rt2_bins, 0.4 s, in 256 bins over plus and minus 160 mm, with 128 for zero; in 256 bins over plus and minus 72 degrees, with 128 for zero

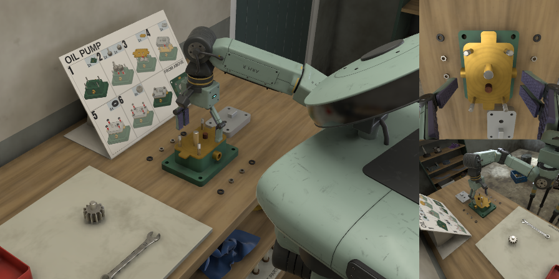R 685 -128 98, 0 0 -100, 98 22 0, 104. Base. Camera -154 598 848, 61 -55 -57, -67 -75 1

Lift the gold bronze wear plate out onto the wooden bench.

0 128 128 109 128 128 128 34 128 128 128
